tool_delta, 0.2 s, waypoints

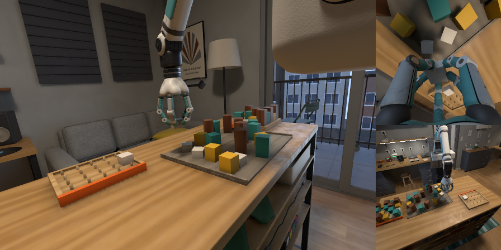R -48 119 617, 1 100 0, -77 1 -64, 37, tips 0 -26 146, 26 -8 146, 16 21 146, -16 22 146, -28 -9 146. Base. Camera 257, -2 22 98, 100 8 0

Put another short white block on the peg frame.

R488615504500500475486t500510495i487502494m490491494r508488493l515505493 B501500500
